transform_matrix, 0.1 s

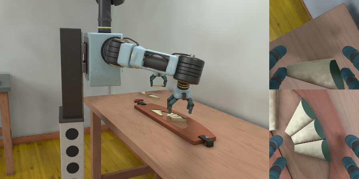R 428 -68 73, 8 32 -94, 98 -21 1, 87, tips 19 -52 131, 19 51 131, -19 52 131, -19 -51 131. L 556 570 70, 11 32 -94, 95 -31 1, 78, tips 19 47 131, 19 -47 131, -19 -49 131, -19 49 131. Base. Camera -138 -1192 453, 27 94 -22, 96 -27 3
right matrix: 0.197 0.977 0.076 0.428 0.924 -0.211 0.320 -0.068 0.329 0.007 -0.944 0.073; gripper: 0.087; thumb: 0.019 -0.052 0.131; index: 0.019 0.051 0.131; middle: -0.019 0.052 0.131; ring: -0.019 -0.051 0.131
left matrix: 0.294 0.949 0.112 0.556 0.894 -0.315 0.320 0.570 0.339 0.006 -0.941 0.070; gripper: 0.078; thumb: 0.019 0.047 0.131; index: 0.019 -0.047 0.131; middle: -0.019 -0.049 0.131; ring: -0.019 0.049 0.131
base: 0.000 0.000 0.000

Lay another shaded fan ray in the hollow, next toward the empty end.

right matrix: 0.253 0.963 0.095 0.429 0.910 -0.271 0.314 -0.106 0.328 0.007 -0.945 0.078; index: 0.019 0.052 0.131; middle: -0.019 0.051 0.131; ring: -0.019 -0.052 0.131
left matrix: 0.325 0.938 0.122 0.544 0.883 -0.348 0.315 0.504 0.338 0.006 -0.941 0.077; gripper: 0.079; thumb: 0.019 0.048 0.131; middle: -0.019 -0.046 0.131; ring: -0.019 0.046 0.131
